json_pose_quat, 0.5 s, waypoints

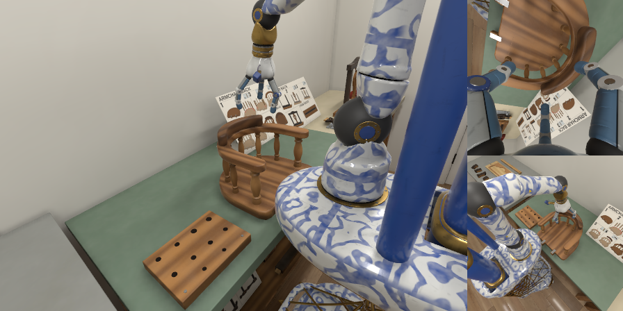R 393 -77 315, 20 -5 -98, 98 -2 20, 104, tips 0 -60 147, 52 30 147, -52 30 147. Base. Camera -66 538 537, 61 -64 -47, -75 -65 -9
{"arm": {"position": [0.393, -0.077, 0.315], "rotation": [0.088, 0.712, 0.694, 0.055], "gripper": 0.104, "thumb": [0.000, -0.060, 0.147], "index": [0.052, 0.030, 0.147], "middle": [-0.052, 0.030, 0.147]}, "base": [0.000, 0.000, 0.000]}

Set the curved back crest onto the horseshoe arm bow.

{"done": true}
